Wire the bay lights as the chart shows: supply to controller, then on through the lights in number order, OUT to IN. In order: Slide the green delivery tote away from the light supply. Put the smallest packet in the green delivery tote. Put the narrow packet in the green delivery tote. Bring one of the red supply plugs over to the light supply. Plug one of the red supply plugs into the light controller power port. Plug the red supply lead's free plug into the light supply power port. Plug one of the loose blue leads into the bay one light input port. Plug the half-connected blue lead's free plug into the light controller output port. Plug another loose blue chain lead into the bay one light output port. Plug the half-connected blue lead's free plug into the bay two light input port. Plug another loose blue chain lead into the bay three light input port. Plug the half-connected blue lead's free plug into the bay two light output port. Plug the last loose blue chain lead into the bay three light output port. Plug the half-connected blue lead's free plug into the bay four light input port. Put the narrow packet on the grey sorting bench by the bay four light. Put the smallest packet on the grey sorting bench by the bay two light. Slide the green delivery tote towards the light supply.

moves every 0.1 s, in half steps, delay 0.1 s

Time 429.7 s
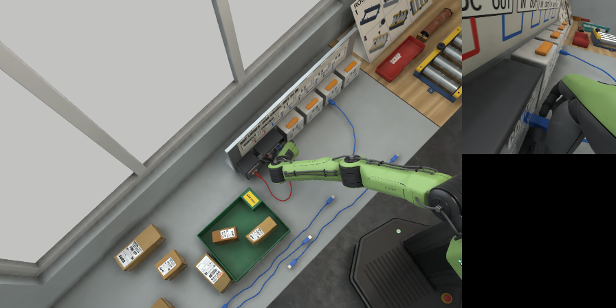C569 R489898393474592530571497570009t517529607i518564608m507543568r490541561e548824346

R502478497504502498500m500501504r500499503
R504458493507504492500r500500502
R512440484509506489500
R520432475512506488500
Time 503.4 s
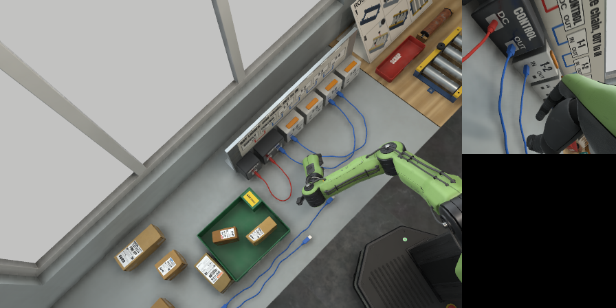C569 R524884369544582537456484588014t515526624i515567625m506544575r490540566e581825355

B436495583
B436495584
R498500499 B438495581
B441496576
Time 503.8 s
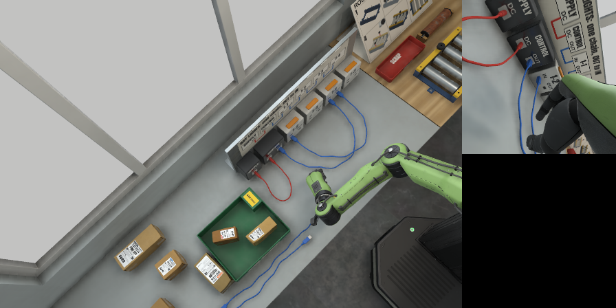C569 R526884354534582546436484575014t515526624i515567625m506544575r490540566e584825353

B444496572
B449497565
R500500500 B456497557
B464498547
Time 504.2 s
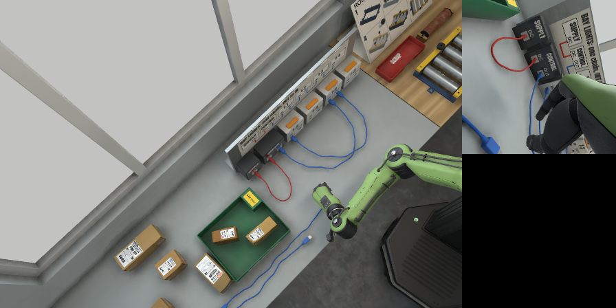C569 R530884342524582552423484562014t515526624i515567625m506544575r490540566e587825353

R498502499 B472498536
B481499523
B490499512
R500502500
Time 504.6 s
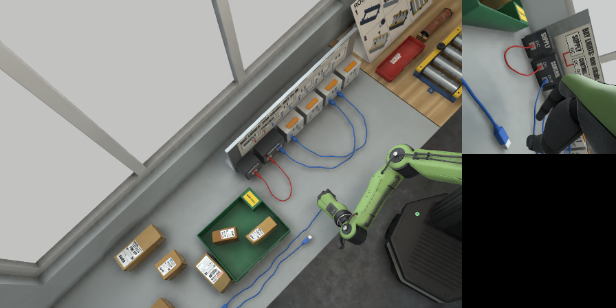C569 R532884338520582554418484556014t515526624i515567625m506544575r490540566e588825353

R498502499
hold
hold
hold
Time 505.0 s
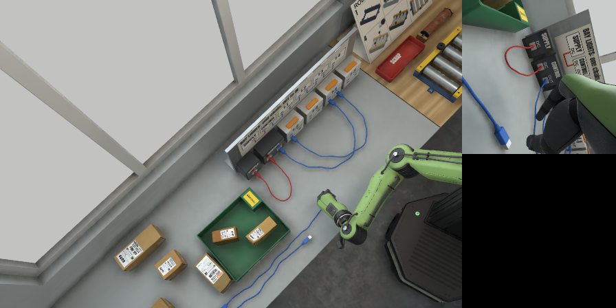C569 R532884338520582554418484555014t515526624i515567625m506544575r490540566e588825353

R502502501 B500500500
R500512500500504496500
R499526502501510491500
R496542502500516484500
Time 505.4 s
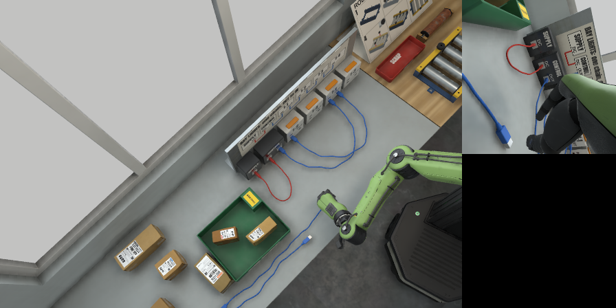C569 R532887338524581553420486558014t515526624i515567625m506544575r490540566e588826350

R496550502500518481500
R499548502500516481500
R501540503499512486500
R501532503498506492500
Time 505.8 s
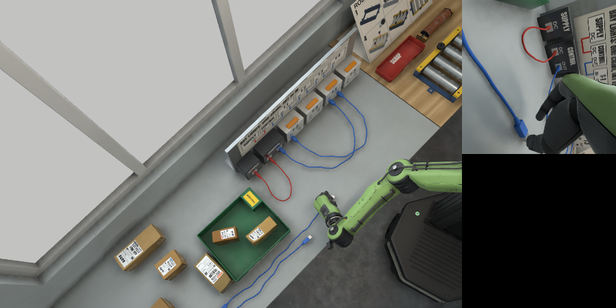C569 R532896339541577549426497567014t515526624i515567625m506544575r490540566e587830339

R501524503496502495500
R499520502
R500516500497500501500
R500510500
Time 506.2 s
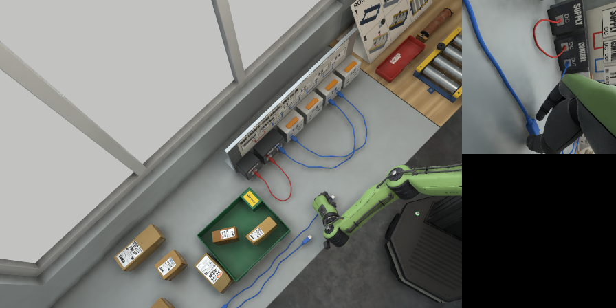C569 R533901339543577547427500568014t515526624i515567625m506544575r490540566e587831337

R500504500499500502500
hold
hold
Rt501505500i500496500
hold
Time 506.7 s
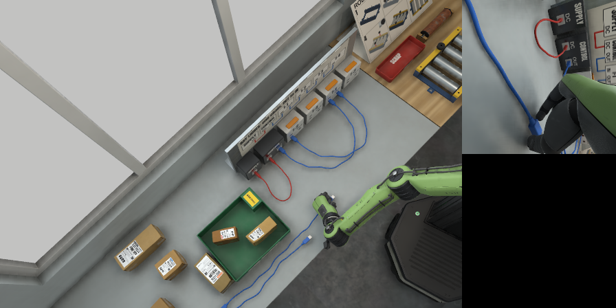C569 R532901339543578546427500568014t514526624i515567625m506544575r490540566e587831337

Rt501505500
Rt501504500i501495500
R501496498501500498500t501504500i501495500
R501482498504500498500t501504500i501494500
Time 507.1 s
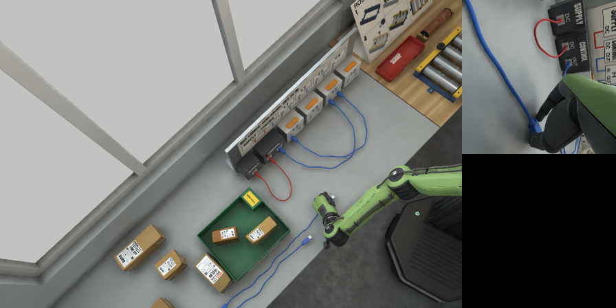C569 R532901339542578547427499568008t514532624i515565626m506544574r490540566e587831337

R494466499504496498500t501504500i501494500
R481458500504486498500t501501500i500498500
R467452501503476499500t501507497i501493497m500500499r500500499
R453448500502468501500t501514495i502487495m500500497r500500497
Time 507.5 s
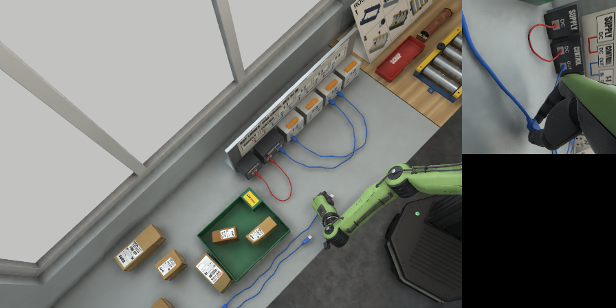C569 R530894339541576551422499563004t515533625i516561626m506544574r490540566e585829340

R445444498501462503500t501517494i502484494
R444446497503460502500m500500497r500500497
R446450496503462502500m500500497r500500497
R449456495502462504500t503516494m500500497r500500497
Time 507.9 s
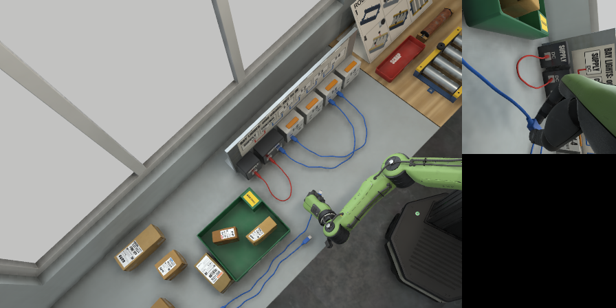C569 R518883339525575561409497540002t514535624i516559625m506544571r490540563e582822347

R455464494502460504500m500500497r500500497
R460474493503460502500
R465484493504462500500t502516495m500500497r500501497
R470492491503462499500
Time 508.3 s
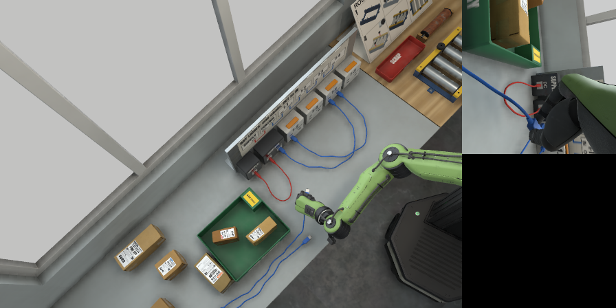C569 R508876338505574567401495514002t515535624i516559625m506544568r490540559e580817353

R474498489503462499500i503484494m500500497r500501498
R478502489503460499500
R480502490503460499500m500501497r500501499
R482502487503460499500
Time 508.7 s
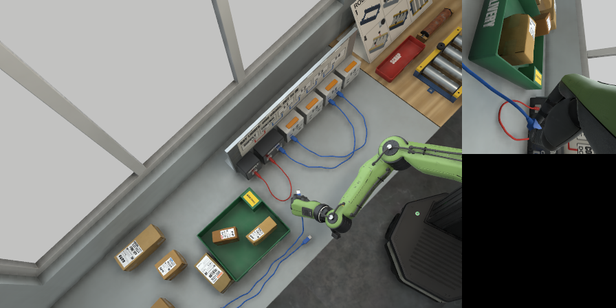C569 R502876336487572568401496486002t515535624i516559625m507544564r490541557e580812359

R485502486504462498500
R488504486504462498500
R489502484504462498500
R490502485504462498500
